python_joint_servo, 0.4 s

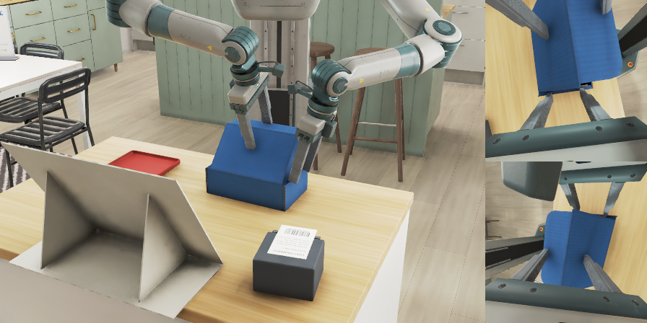R joints 77 17 -98 89 99 -78 -1, 514 5 160, -34 12 -93, 88 -32 -36, 91. L joints 56 32 -75 90 74 -77 -57, 583 118 83, -9 -25 -96, -94 34 0, 69. Torso joints 884. Base. Camera 1872 181 674, -90 -15 -40, -15 99 -2
right.servo_j([1.338, 0.299, -1.707, 1.551, 1.723, -1.353, -0.012])
right.gripper.move(0.091)
left.servo_j([0.971, 0.559, -1.301, 1.574, 1.293, -1.349, -0.994])
left.gripper.move(0.069)
torso.move(0.884)
base.move(0.000, 0.000, 0.000)

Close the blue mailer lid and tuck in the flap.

right.servo_j([1.349, 0.301, -1.733, 1.603, 1.650, -1.325, 0.051])
left.servo_j([0.964, 0.553, -1.308, 1.561, 1.283, -1.342, -0.997])
left.gripper.move(0.071)
torso.move(0.883)
